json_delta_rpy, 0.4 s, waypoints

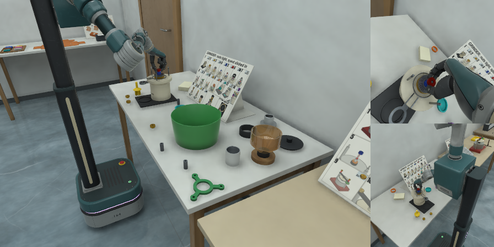R 412 -48 928, -2 -1 -100, 98 21 -2, 18, tips 13 31 124, 24 63 124, 6 64 125, -10 42 56, -22 41 51. Base. Camera -42 -1395 1333, 36 80 -48, 90 -43 -4

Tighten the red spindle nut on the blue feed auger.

{"arm": {"position": {"x": 0.1, "y": 1.8, "z": 0.7}, "rotation": {"roll": -0.4, "pitch": -0.2, "yaw": -8.4}, "grip": 0.03, "thumb": {"thumb_x": 3.9, "thumb_y": 18.8, "thumb_z": -6.0}, "index": {"index_x": -1.1, "index_y": -6.1, "index_z": -1.9}, "middle": {"middle_x": -0.1, "middle_y": -9.5, "middle_z": -3.6}, "ring": {"ring_x": -0.1, "ring_y": 0.6, "ring_z": -0.1}, "little": {"little_x": 0.6, "little_y": -0.4, "little_z": 0.4}}, "base": {"forward": -0.1, "left": 0.0, "turn_left": 0.0}}
